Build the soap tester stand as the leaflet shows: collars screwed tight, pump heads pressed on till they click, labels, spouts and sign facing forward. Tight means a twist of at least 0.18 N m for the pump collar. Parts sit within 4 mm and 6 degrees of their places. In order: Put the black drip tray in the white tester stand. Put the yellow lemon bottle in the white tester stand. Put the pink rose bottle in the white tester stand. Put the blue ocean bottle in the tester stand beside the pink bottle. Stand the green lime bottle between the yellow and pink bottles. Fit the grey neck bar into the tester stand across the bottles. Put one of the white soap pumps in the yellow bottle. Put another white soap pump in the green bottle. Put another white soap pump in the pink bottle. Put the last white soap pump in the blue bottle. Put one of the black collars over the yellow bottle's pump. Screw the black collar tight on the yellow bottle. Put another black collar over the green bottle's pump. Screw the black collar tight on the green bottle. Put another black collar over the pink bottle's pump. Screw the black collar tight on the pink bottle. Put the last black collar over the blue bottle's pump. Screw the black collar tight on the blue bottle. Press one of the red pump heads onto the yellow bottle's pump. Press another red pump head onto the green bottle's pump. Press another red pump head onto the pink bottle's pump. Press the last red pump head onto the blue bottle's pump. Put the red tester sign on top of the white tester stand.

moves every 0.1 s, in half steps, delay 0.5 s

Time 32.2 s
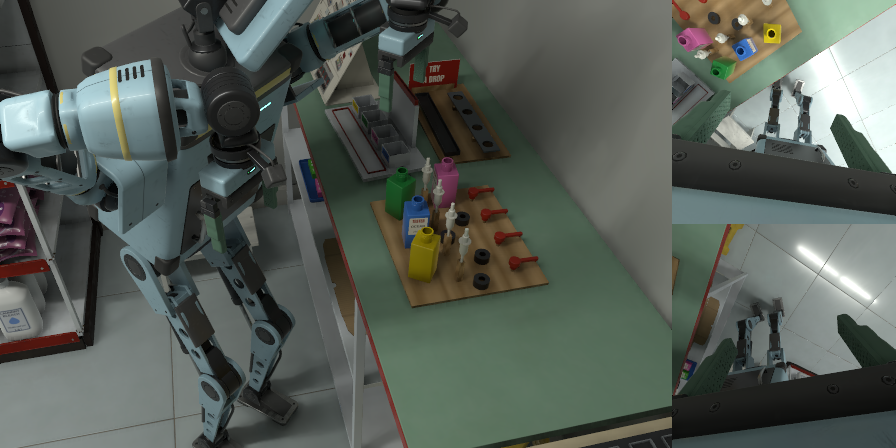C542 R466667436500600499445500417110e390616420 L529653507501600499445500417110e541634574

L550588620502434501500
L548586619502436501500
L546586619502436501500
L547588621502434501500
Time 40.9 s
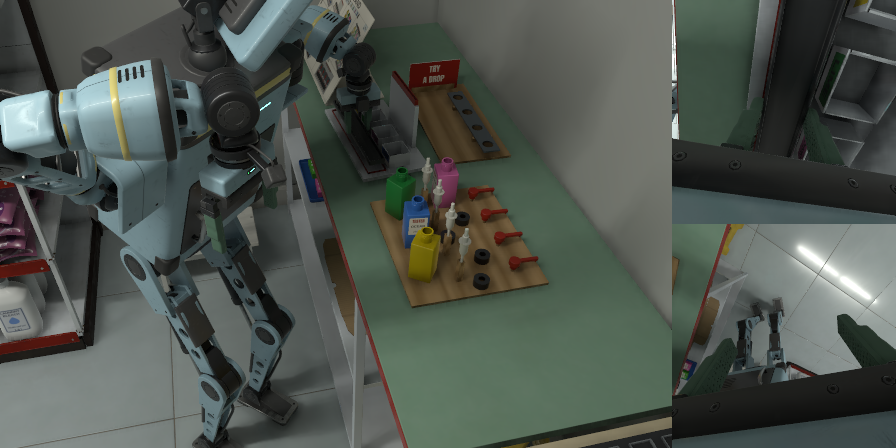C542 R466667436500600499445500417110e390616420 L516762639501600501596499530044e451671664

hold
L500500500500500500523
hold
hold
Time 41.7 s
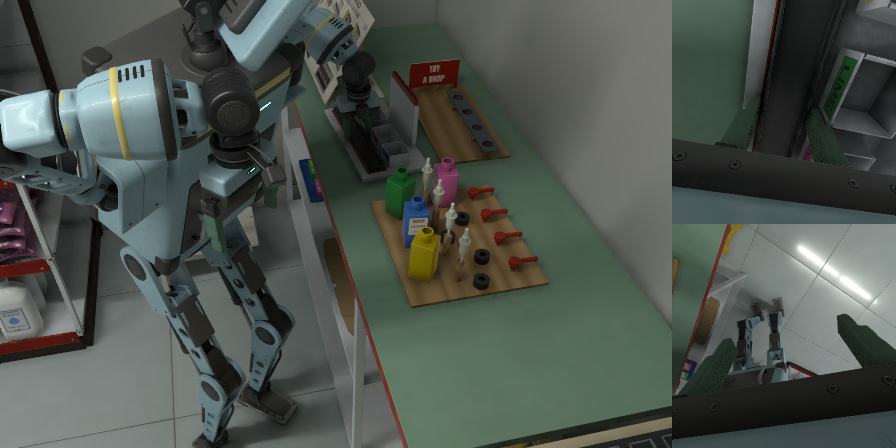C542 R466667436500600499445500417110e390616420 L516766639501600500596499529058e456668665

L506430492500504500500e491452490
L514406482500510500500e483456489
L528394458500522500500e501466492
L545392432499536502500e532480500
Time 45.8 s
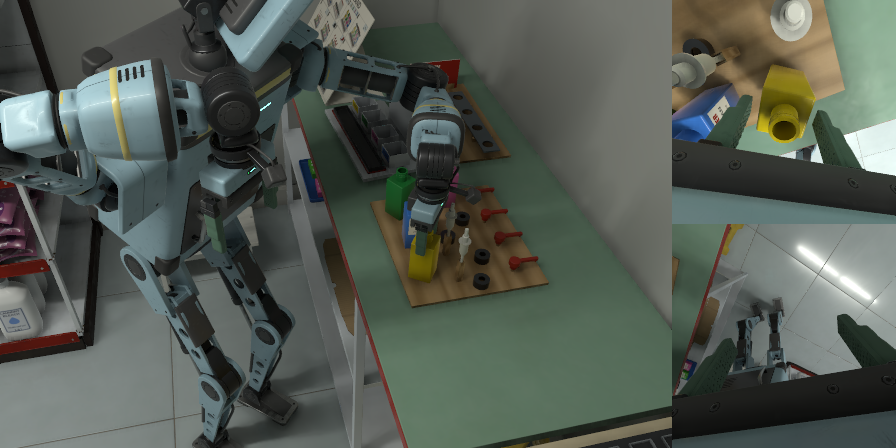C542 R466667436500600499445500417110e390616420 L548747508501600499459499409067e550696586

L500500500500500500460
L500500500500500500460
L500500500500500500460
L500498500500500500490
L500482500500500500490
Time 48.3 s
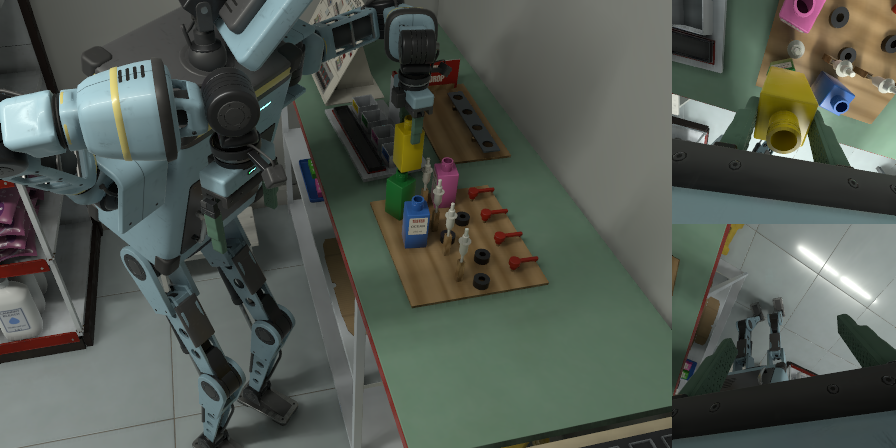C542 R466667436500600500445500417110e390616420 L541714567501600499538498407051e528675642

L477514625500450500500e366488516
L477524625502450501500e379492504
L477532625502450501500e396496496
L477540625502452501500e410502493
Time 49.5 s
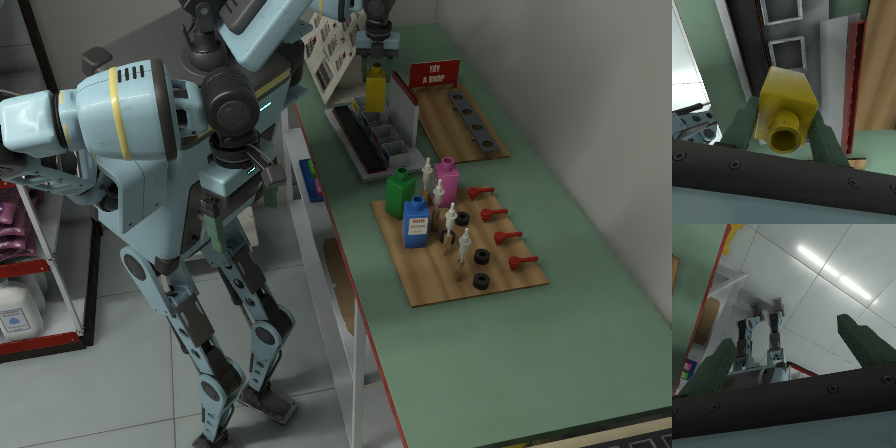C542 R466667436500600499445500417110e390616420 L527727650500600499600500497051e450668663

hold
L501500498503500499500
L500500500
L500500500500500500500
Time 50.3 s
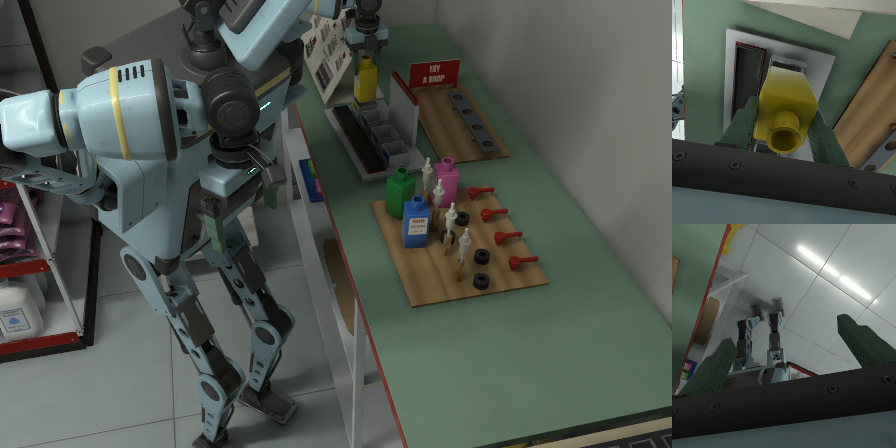C542 R466667436500600499445500417110e390616420 L522734674501600500595499530051e445670662

L500538500
L500544500
L499542502e502522501
L500532500
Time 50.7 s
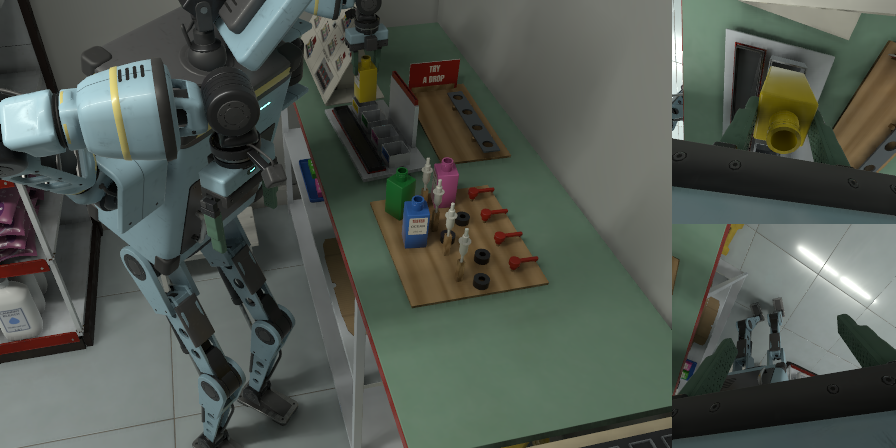C542 R466667436500600499445500417110e390616420 L522734674501600500595499530051e445670662

L500518500
L500508500
hold
hold
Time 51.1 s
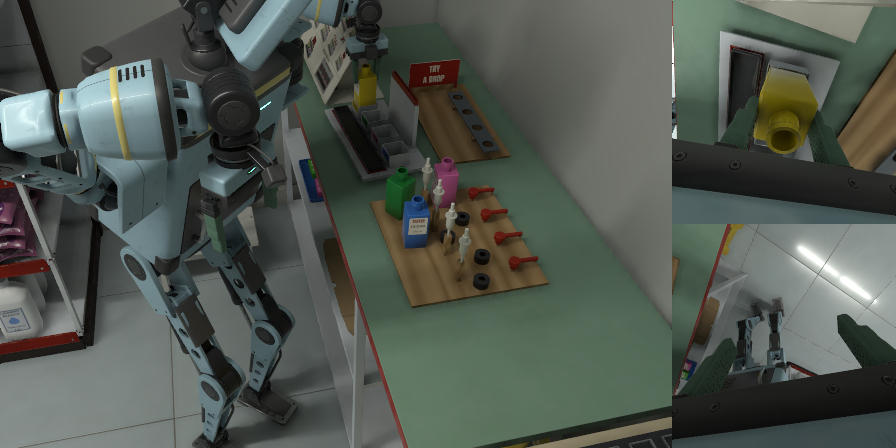C542 R466667436500600499445500417110e390616420 L522742675500600501595500530051e447672663

L500502500500500500516
hold
hold
hold
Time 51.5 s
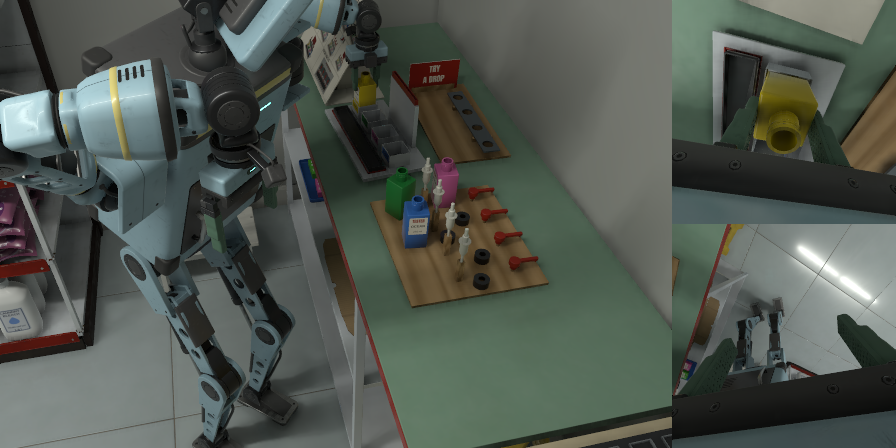C542 R466667436500600499445500417110e390616420 L522747675500600501595500530051e447674663

L500490500
L501472498
L505446489500506500500
L513420475500514500500e499474497
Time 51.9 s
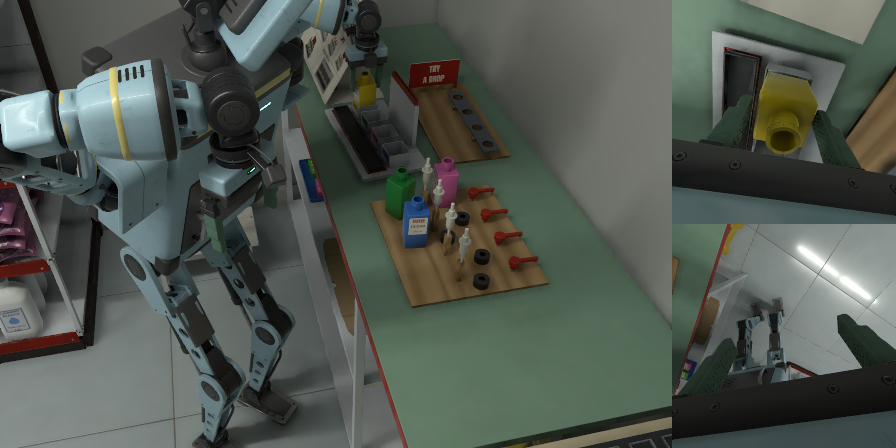C542 R466667436500600499445500417110e390616420 L522747675500600501595500530067e447674663

L522418451500524500500
L534438423498538499500
L544464404497548501500
L551486393499554502500e559500514
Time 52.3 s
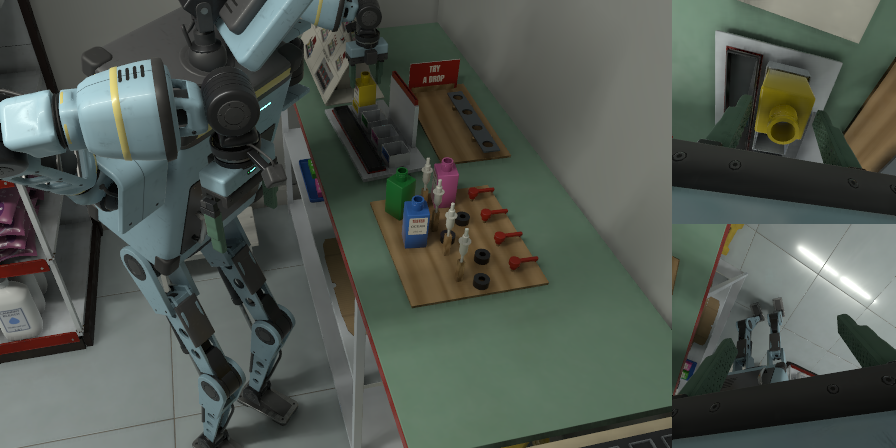C542 R466667436500600499445500417110e390616420 L522743674500600501596500529067e447673663

L552498390500556500500e570508514
L551500387498556499500e580508509
L549500386498556499500e591508505
L551500387498556499500e600510500
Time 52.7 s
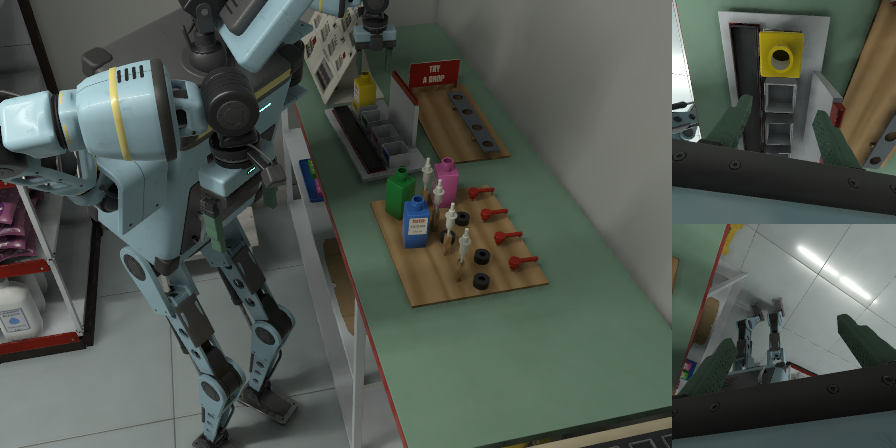C542 R466667436500600499445500417110e390616420 L528728661501600500600499507067e449668663

L551500387498556499500e610512491
L551500387498556499500
L550500389498556499500
L550502389500556500500
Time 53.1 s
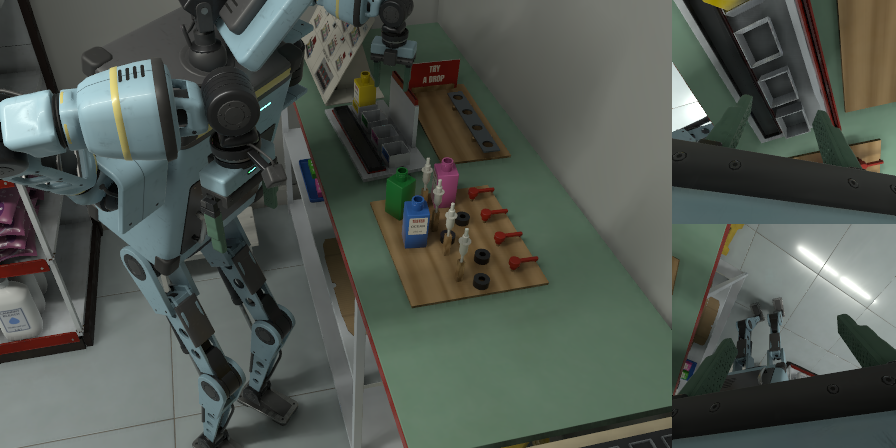C542 R466668436500600499445500417110e390616420 L538727637500600500594500465067e464668665

L550506389500556500500
L551512387498556499500
L549518392498552499500
L542522403498548499500
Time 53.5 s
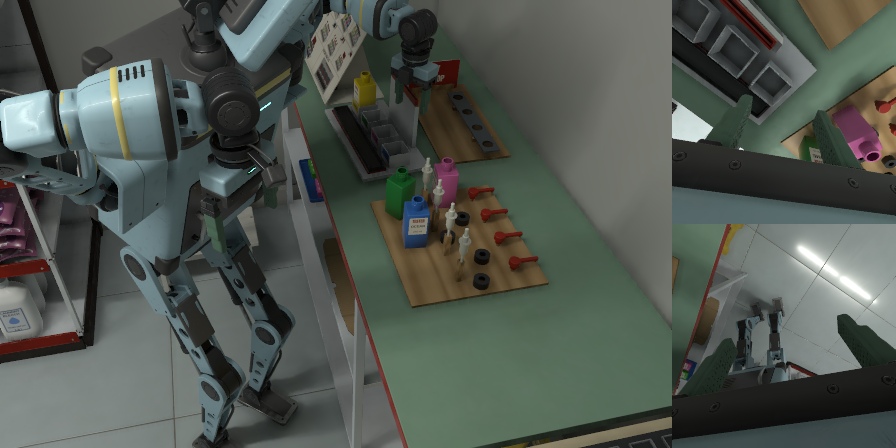C542 R466667436500600499445500417110e390616420 L550727611501600500570499429067e488670664

L534520423499540497500
L523514449499526497500
L513508473498514499500
L504502491500504500500
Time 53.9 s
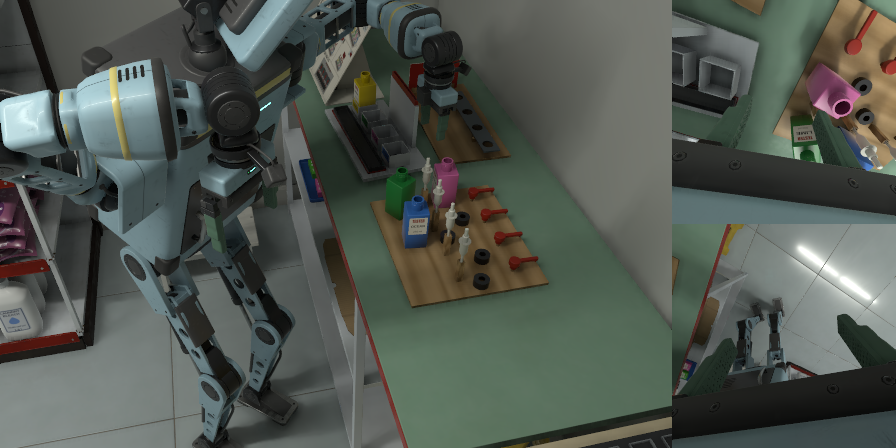C542 R466667436500600499445500417110e390616420 L560729586500600499534499406067e514674653

hold
hold
hold
hold
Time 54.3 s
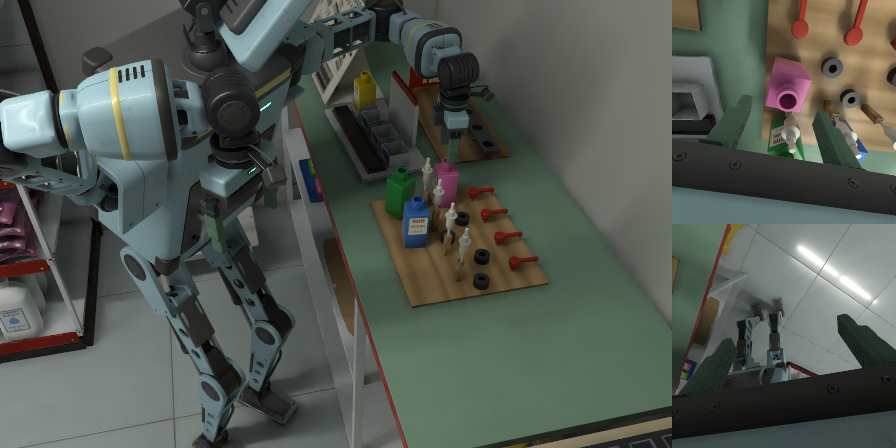C542 R466667436500600499445500417110e390616420 L567732572501600499509499400067e529678641

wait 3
L502508501
L504518502501500498500
L501536503
L499550502
L499556502
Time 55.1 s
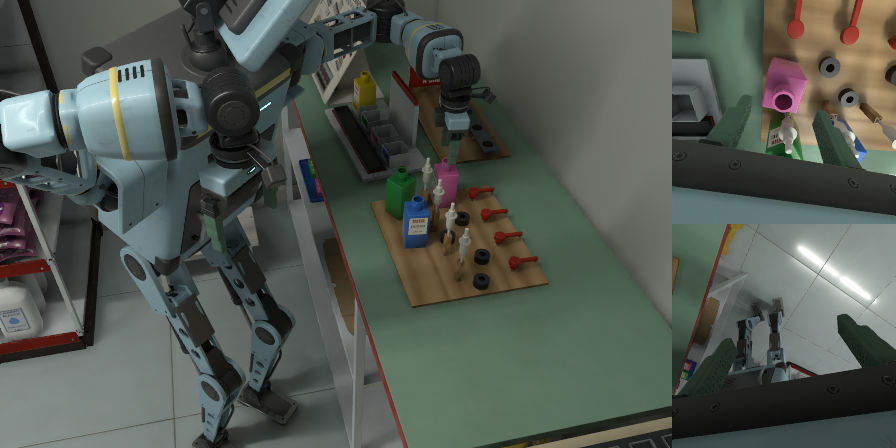C542 R466667436500600499445500417110e390616420 L567732571501600499508499400067e530678640

L500552500
L500540500
L500524500
L500510500
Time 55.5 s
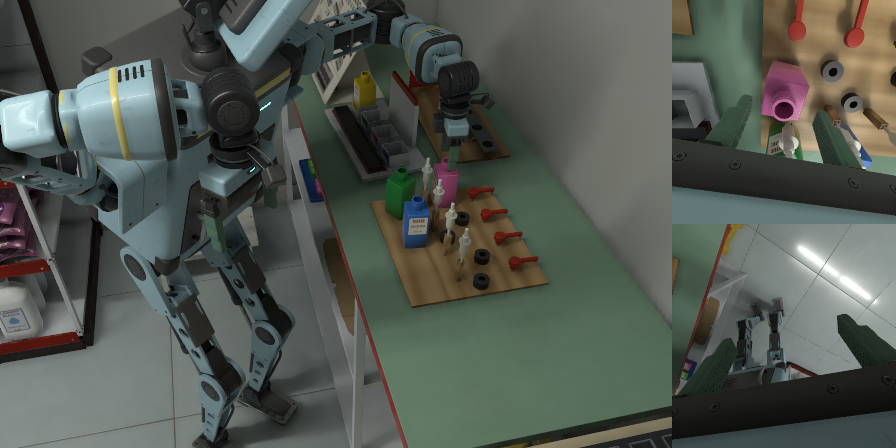C542 R466667436500600499445500417110e390616420 L567738571501600499508499400067e530679640

hold
hold
hold
hold
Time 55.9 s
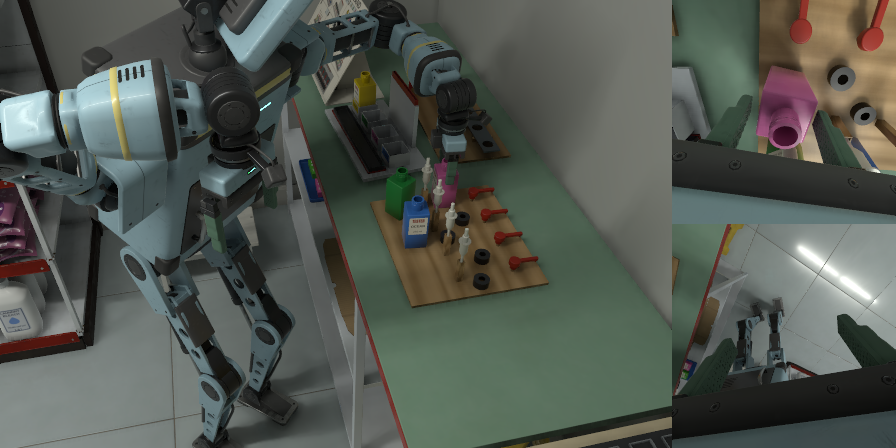C542 R466667436500600499445500417110e390616420 L567748571501600499508499400067e530681639

L500500500500500500460
L500500500500500500460
L500500500500500500460
L500500500500500500460
L500500500500500500490
L500500500500500500490
L499494502500500500490
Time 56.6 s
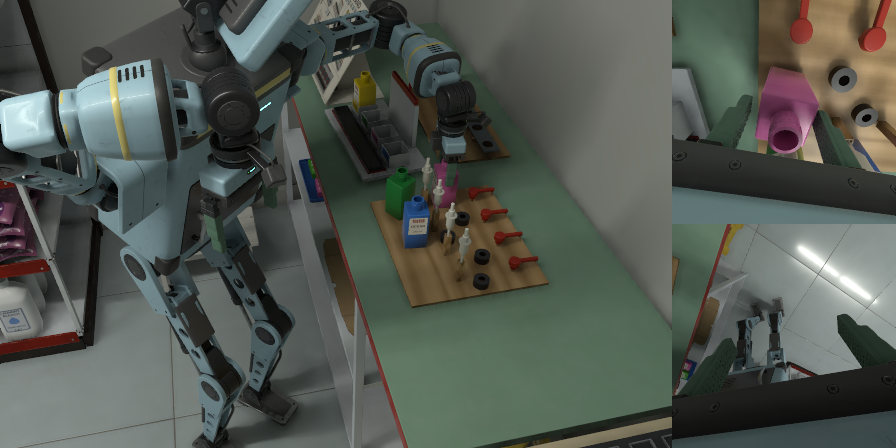C542 R466667436500600499445500417110e390616420 L567749571501600499508499400063e530682639

L497482507
L486462524500498500500
L472442551500494500500
L456440579500492500500
L445450603501490503500e405466573
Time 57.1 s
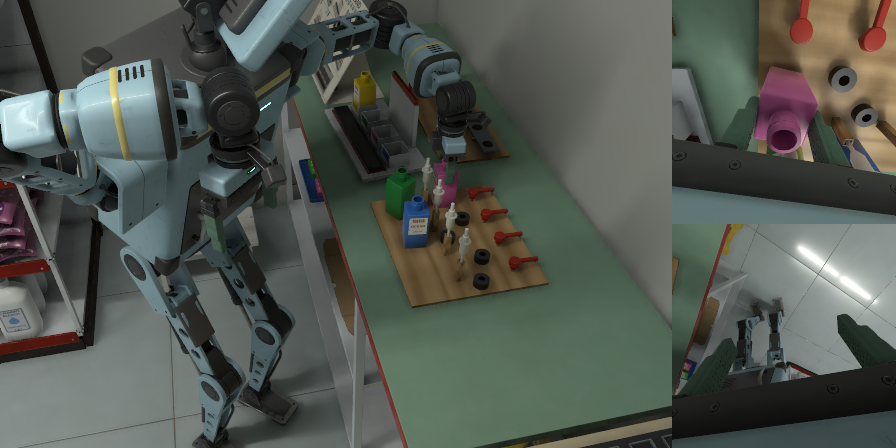C542 R466667436500600499445500417110e390616420 L567749571501600499508499400051e530682639

L438470613501488503500e387472570
L437488615499488502500e375474561
L437498617502488501500e369472550
L437500617502488501500e368474536
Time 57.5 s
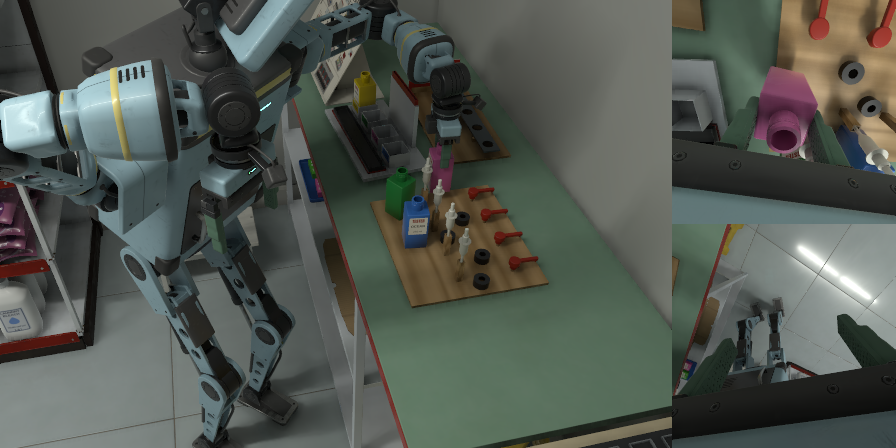C542 R466667436500600499445500417110e390616420 L563739579502600499511499401051e525678645

L442498610500488500500e373478523
L444500605500490500500e386482509
L454500585502492501500e410488502
L470500557502494501500
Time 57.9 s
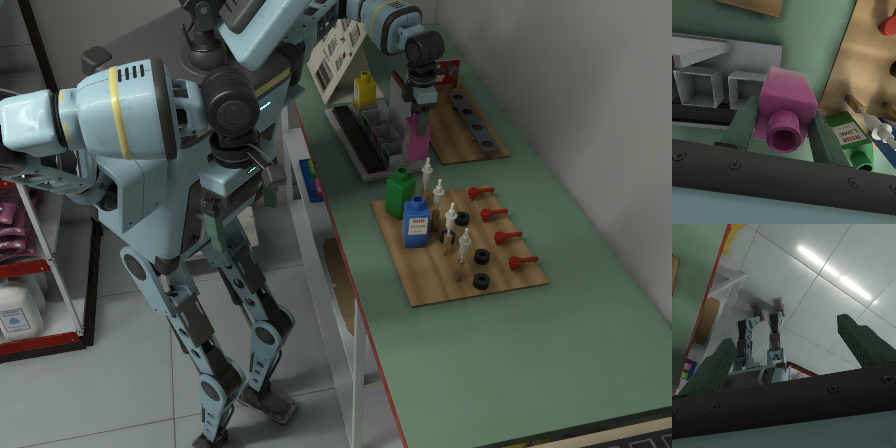C542 R466668436500600500445500417110e390616420 L550734605501600500519499402051e500671660

L485500531
hold
hold
hold
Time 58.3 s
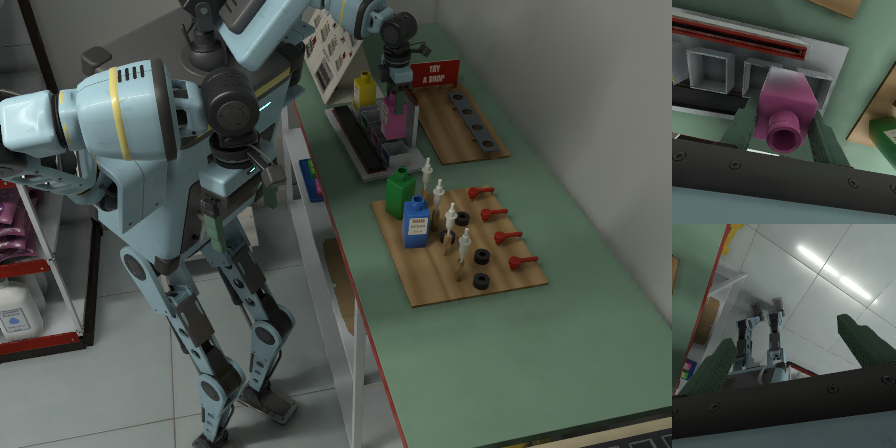C542 R466668436500600500445500417110e390616420 L537734628502600500527500404051e473666665

L500500500
hold
L498506499
L498514499498498499500
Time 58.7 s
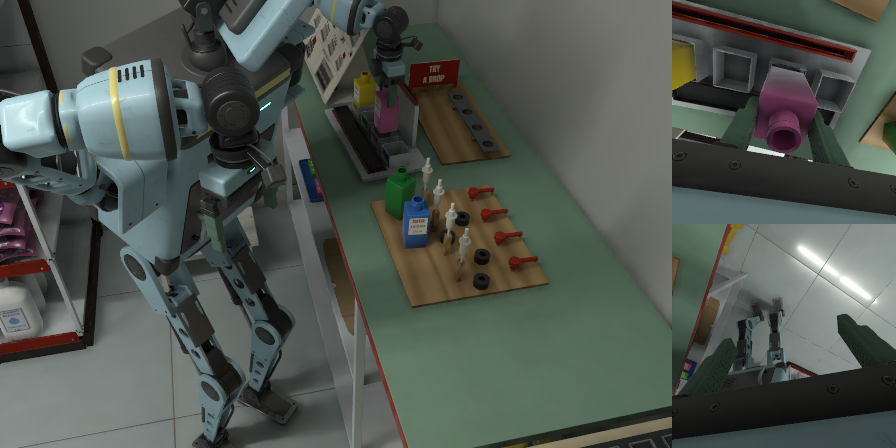C542 R466667436500600499445500417110e390616420 L535734634501600501529500404051e464665665

L500528500
L500540500
L500544500
L500542500e510512502
L500532500
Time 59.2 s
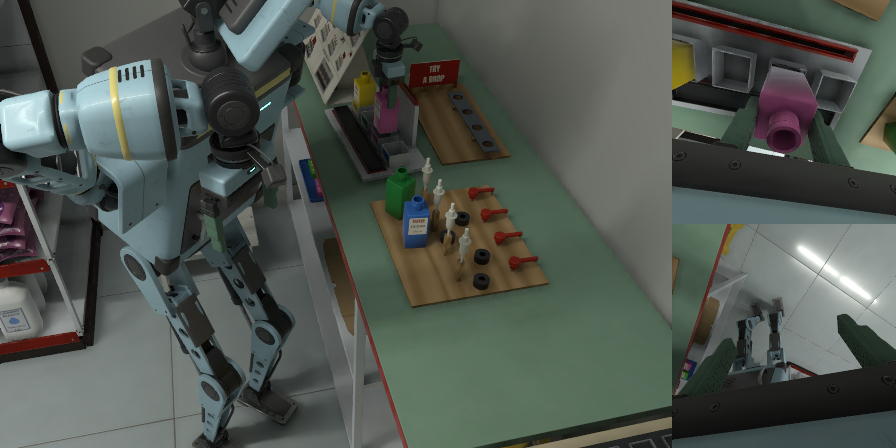C542 R466667436500600499445500417110e390616420 L534735634501600501529500404051e464665665

L500520500
hold
hold
hold
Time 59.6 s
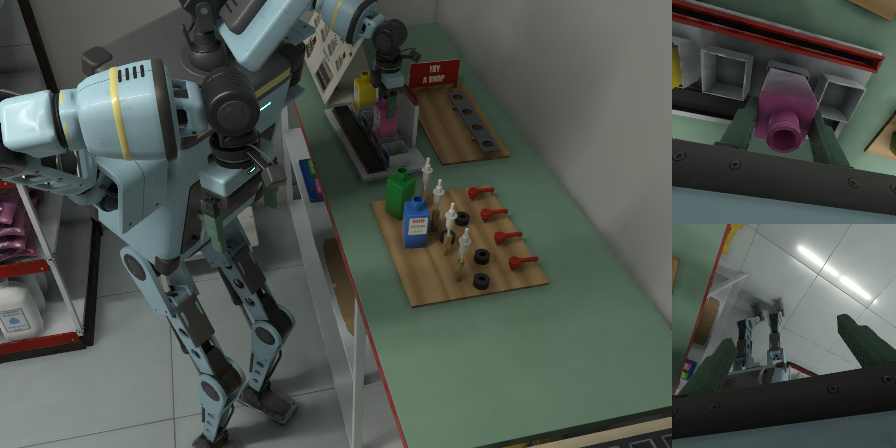C542 R466667436500600499445500417110e390616420 L534743634502600500530500405051e466666665

L500502500500500500516
hold
hold
hold
L500488500
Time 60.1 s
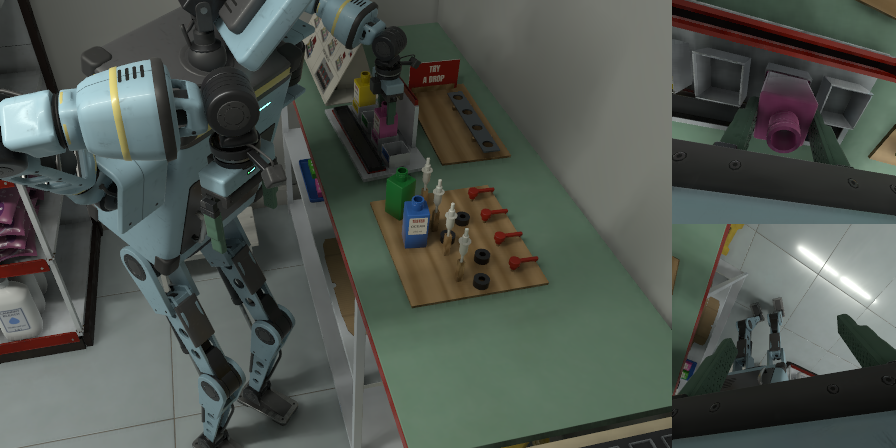C542 R466667436500600499445500417110e390616420 L534747634502600500530500405051e467667666

L500470500
L500450494
L502430484500502500500e492494499
L505434461500504500500e509500499
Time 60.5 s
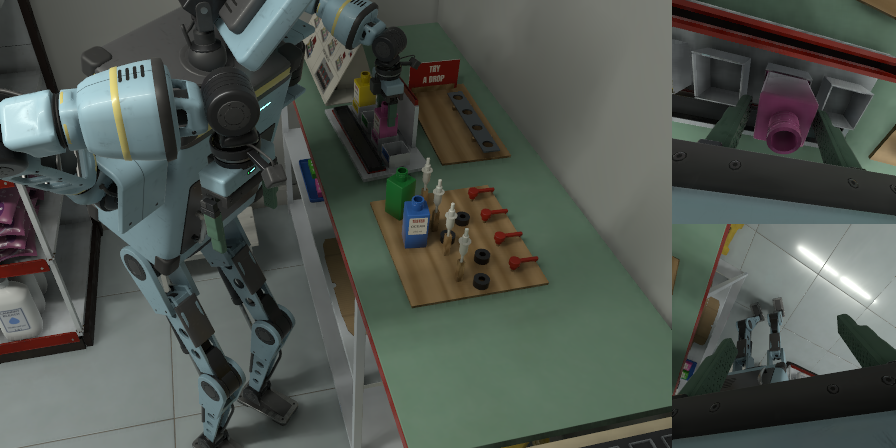C542 R466667436500600499445500417110e390616420 L534747634502600500530500405067e467667666

L509462432500504500500e539502501
L514486404499506502500e572506499
L518496384499508502500e600512494
L518500373500508500500e619518484
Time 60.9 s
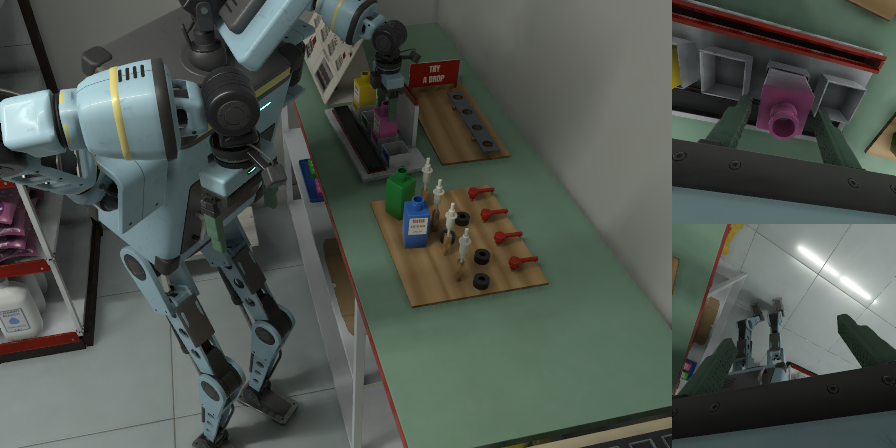C542 R466667436500600499445500417110e390616420 L534741633502600500530500405067e466666665

L516500372500508500500e628522473
L516502372500510500500e637528457
L516502372500510500500
L517500371498508499500
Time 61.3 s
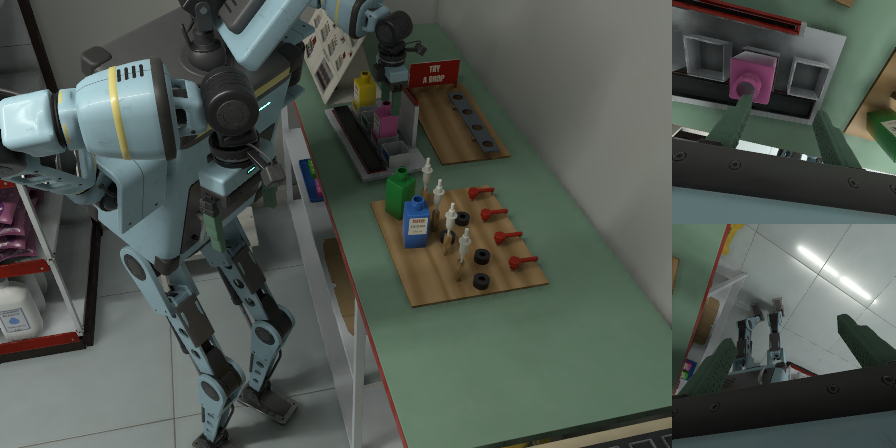C542 R466667436500600499445500417110e390616420 L536731620502600500527500404067e473666665

L516500372498508499500
L517500371500510500500
L515500370500510500500
L514500376498508499500e585520388
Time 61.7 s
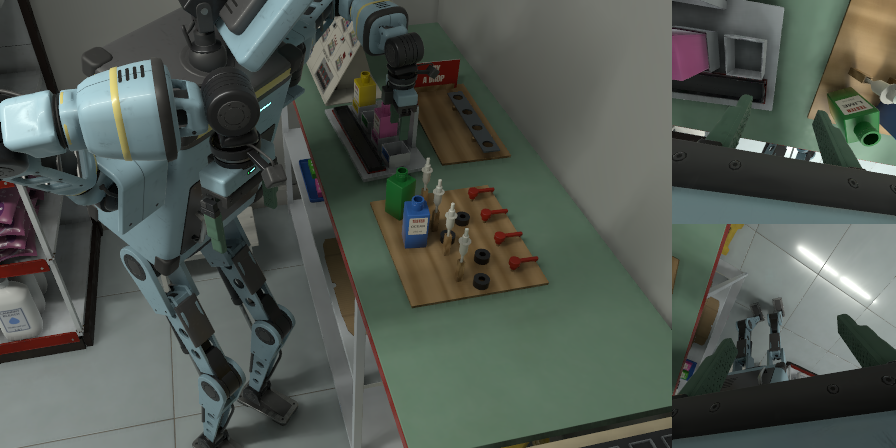C542 R466667436500600499445500417110e391616420 L539731592501600500520500402067e502671659

L514500387498508499500
L511500410498506499500
L508500438498504499500
L505500467
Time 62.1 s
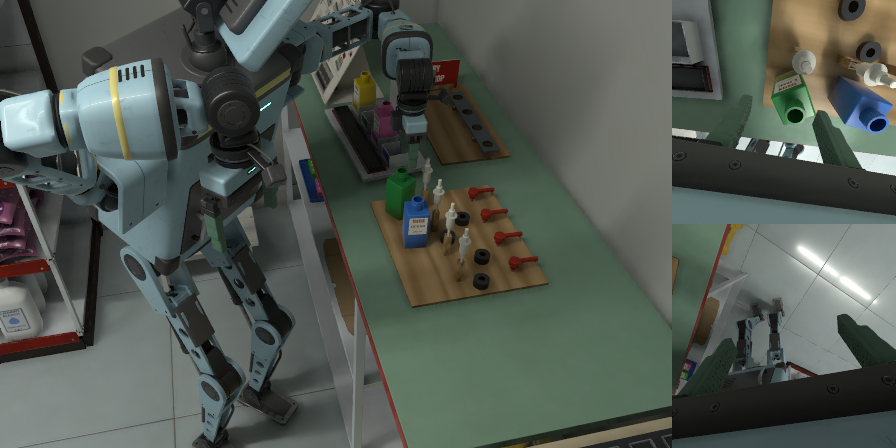C542 R466667436500600499445500417110e390616420 L543731563501600500514500401067e530679640

L500500489500502500500
hold
L500500500
hold
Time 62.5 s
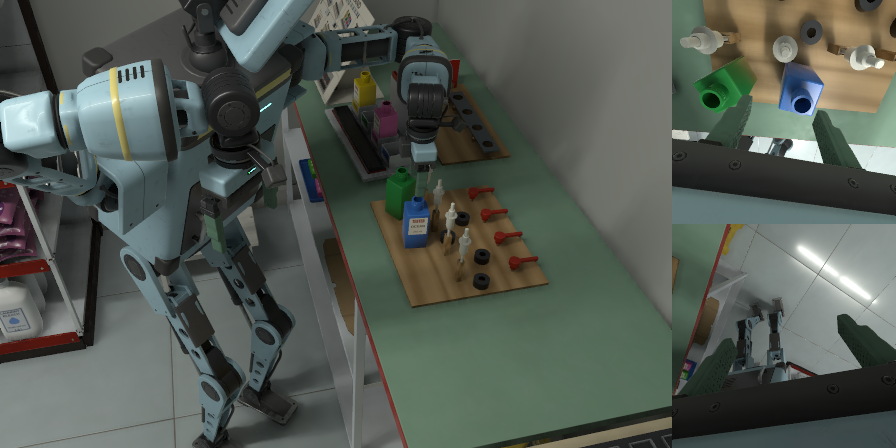C542 R466667436500600499445500417110e390616420 L545731539501600499508499400067e545683617

L500506500
L499514502
L498528504498500499500
L499544502
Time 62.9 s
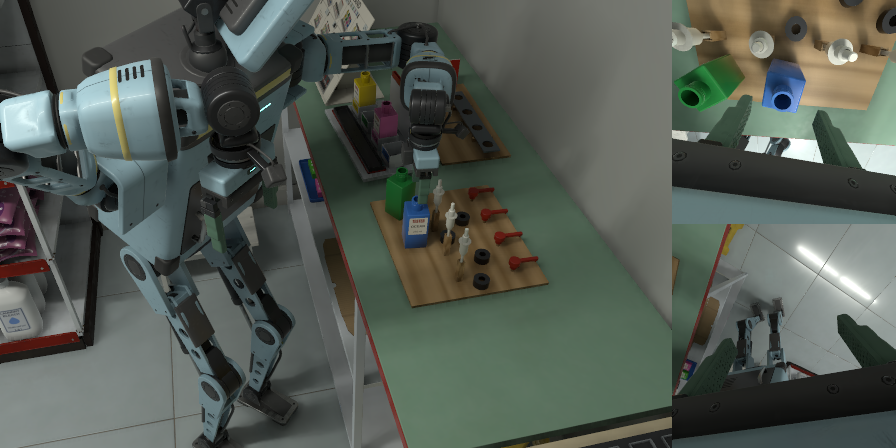C542 R466667436500600499445500417110e390616420 L546731535501600499507499400067e547683612

L499556502
L502560501
L500552500
L500534500
L500518500
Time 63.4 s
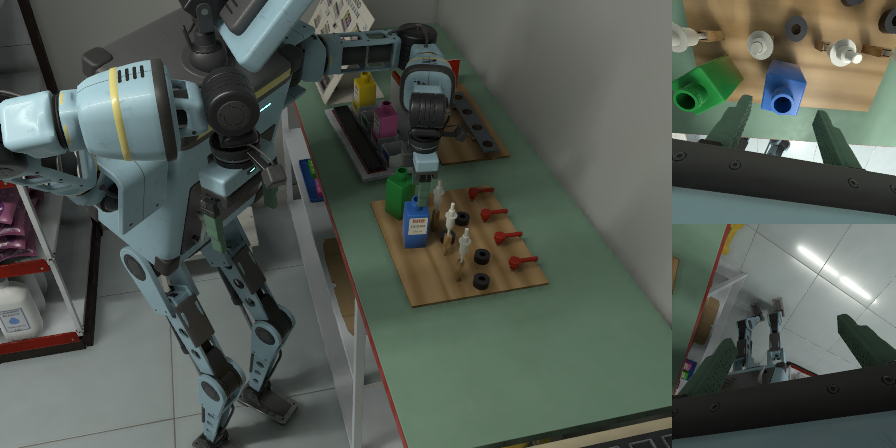C542 R466667436500600499445500417110e390616420 L546734535501600499507499400067e547684613

L500506500
hold
hold
L500500500500500500460
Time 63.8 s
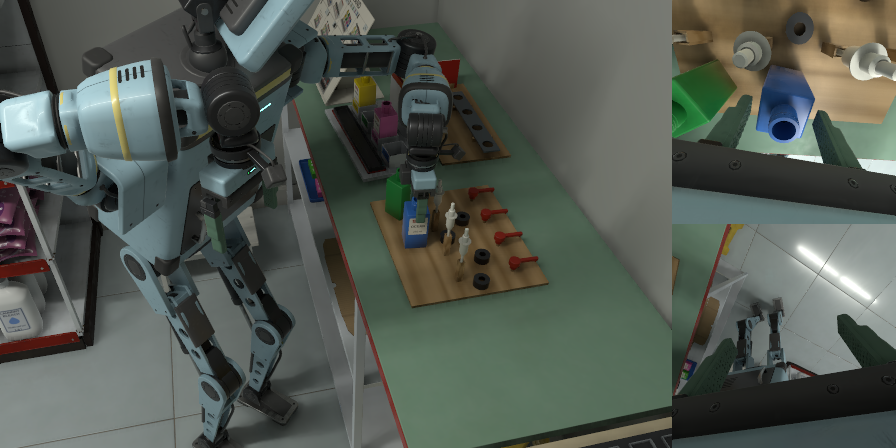C542 R466667436500600499445500417110e390616420 L546747535501600498507498400067e546689613

L500500500500500500460
L500500500500500500460
L500500500500500500460
L500500500500500500490
L500500500500500500490
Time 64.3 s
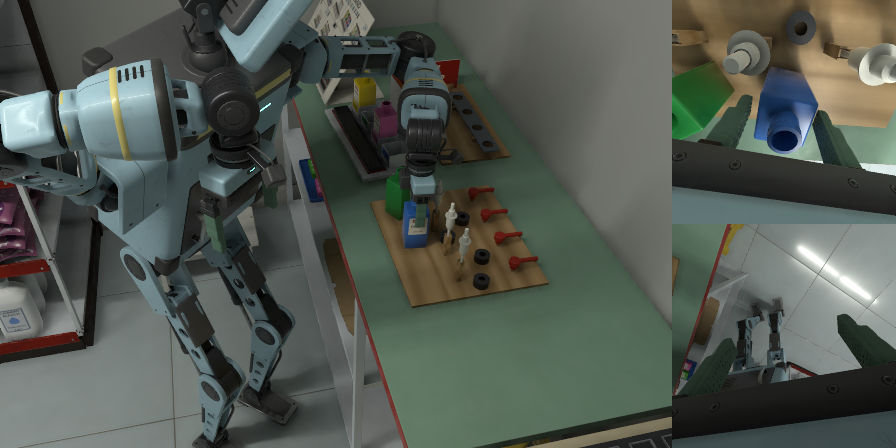C542 R466667436500600499445500417110e390616420 L546749535501600498507498400067e546690613

L500490500500500500490
L500474500e503484499
L500450500e503474497
L501422498e505468498
L500402504500502500500e504462502
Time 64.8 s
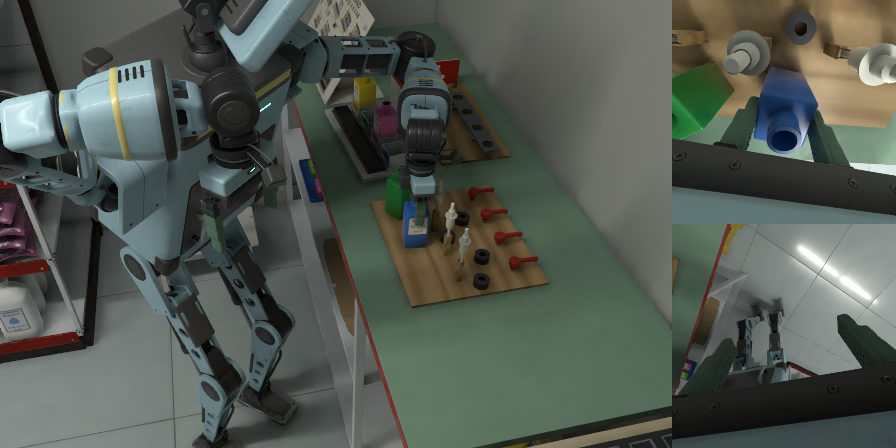C542 R466667436500600499445500417110e390616420 L546749535501600498507498400051e546690613

L498396514502506501500e501460509
L497396533502516501500
L495400560501530503500
L495418586499544502500
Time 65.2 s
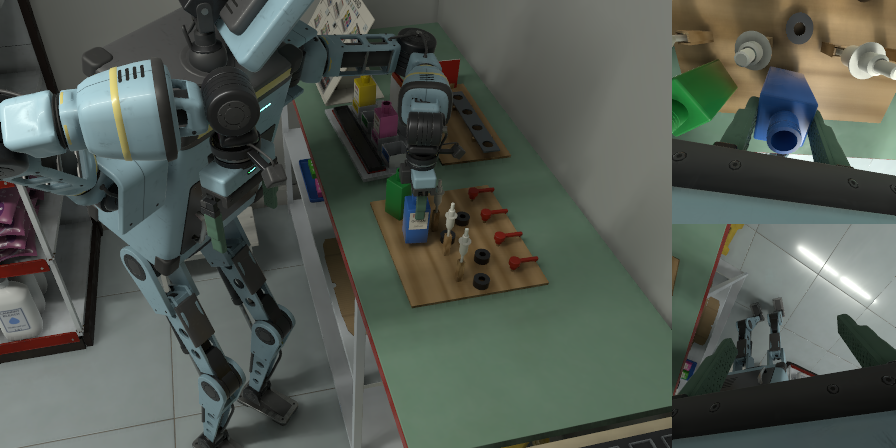C542 R466667436500600499445500417110e390616420 L546743535502600498507498400051e546687613

L493446607500554500500
L492474620502558501500
L491496622502558501500
L492518620500558500500
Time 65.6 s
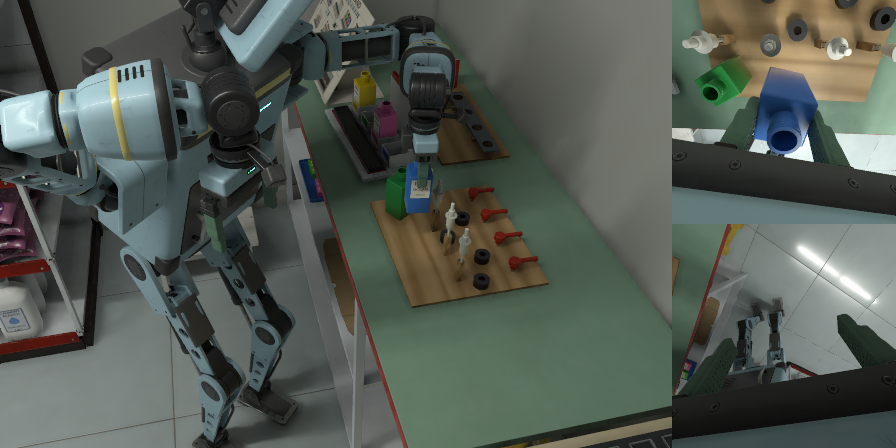C542 R466667436500600499445500417110e390616420 L545721539502600499501499400051e546679616

L492540620501560498500
L489558621503560499500e371492583
L489570621502560501500e369492567
L492574614500556500500e379490547
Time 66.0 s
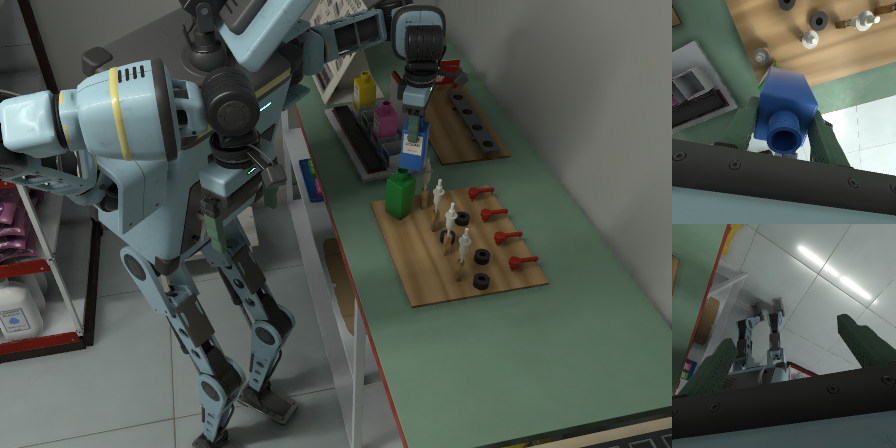C542 R466667436500600500445500417110e390616420 L544708561501600498463499407051e534674636

L491572605501550498500e397488529
L492556581501540498500e423490518
L495538554501528498500
L499522528503516499500
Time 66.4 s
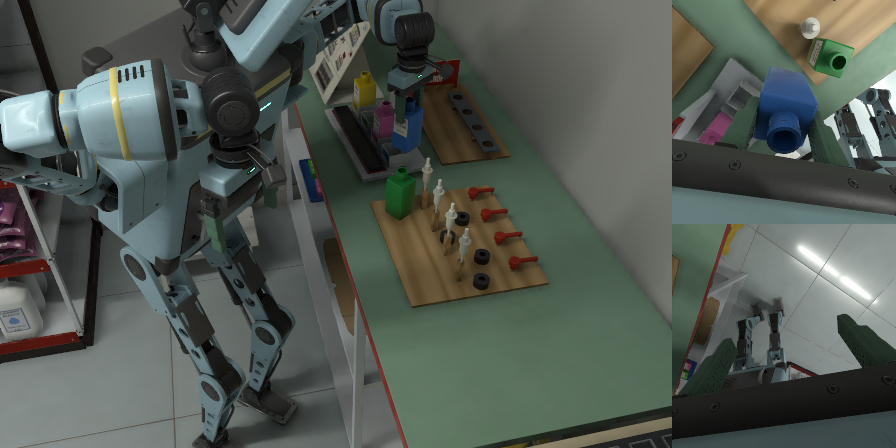C542 R466667436500600500445500417110e390616420 L542716587501600499427500432051e508673657

L501508509502506501500
hold
L500498500
hold
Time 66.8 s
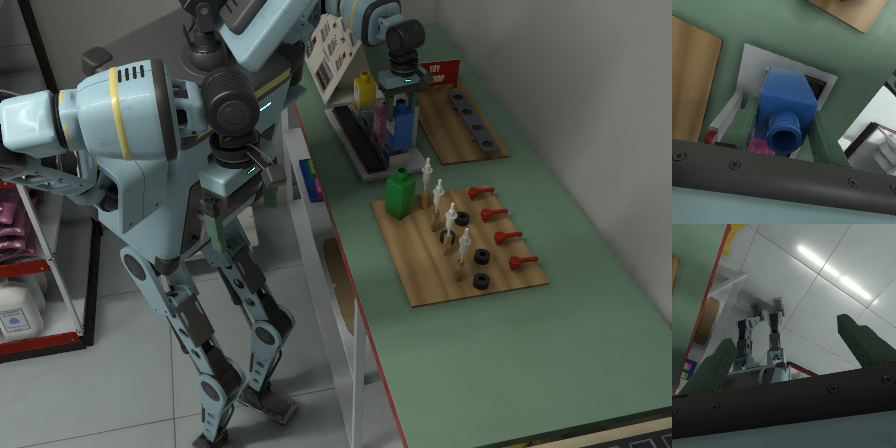C542 R466667436500600499445500417110e390616420 L541731610501600499407501464051e485670664

L499504502
L499510502498498499500
L497520501
L498534499
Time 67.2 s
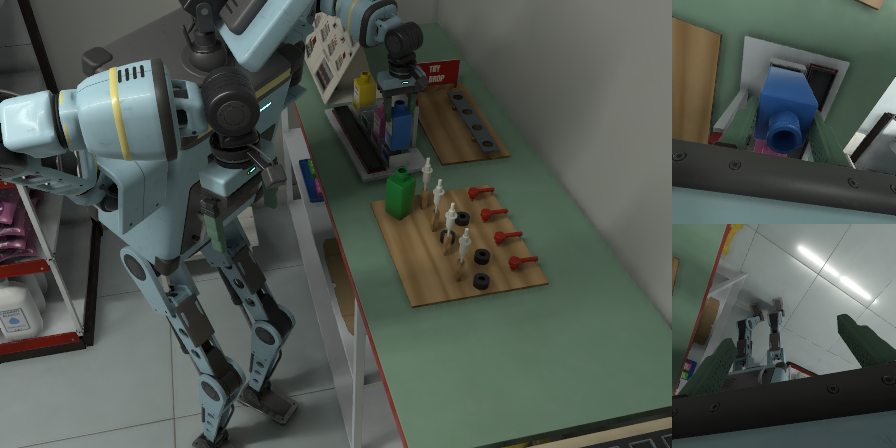C542 R466667436500600499445500417110e390616420 L541734613501600500405501470051e482670665

L500542500
L502544501
L500538500e509508499
L500524500500500500500
L500512500
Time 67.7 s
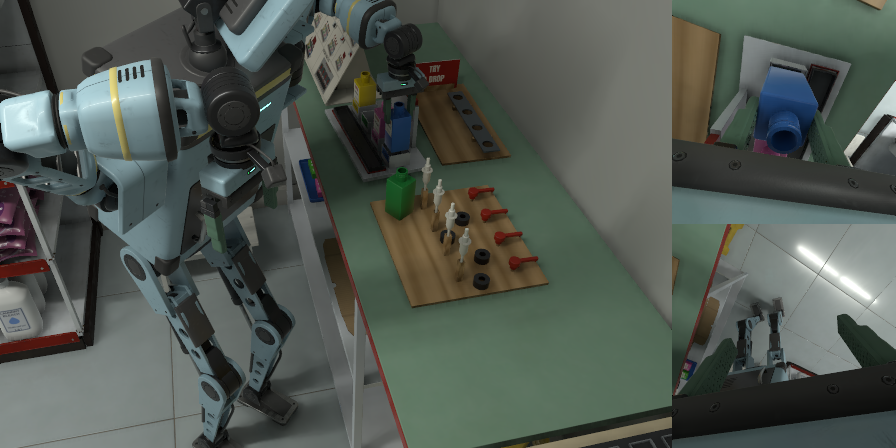C542 R466667436500600499445500417110e390616420 L540736614502600499405501469051e482670665

L500506500
hold
hold
L500500500500500500516
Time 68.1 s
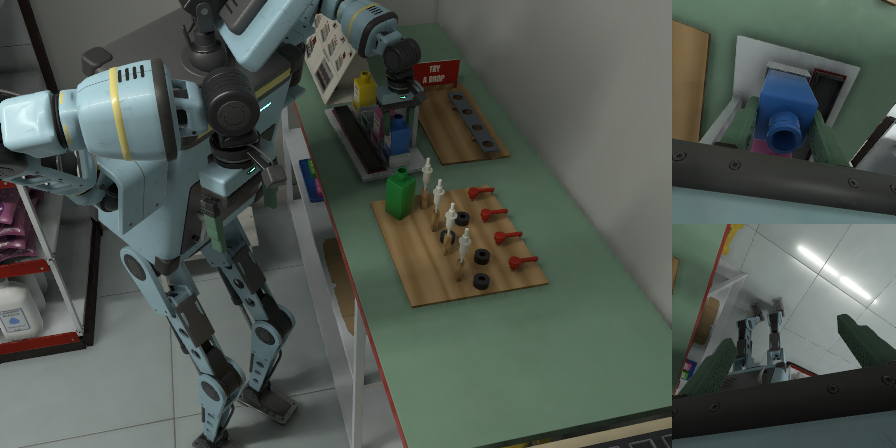C542 R466667436500600499445500417110e390616420 L540745613501600499405501469051e484670664

hold
hold
hold
L500490500
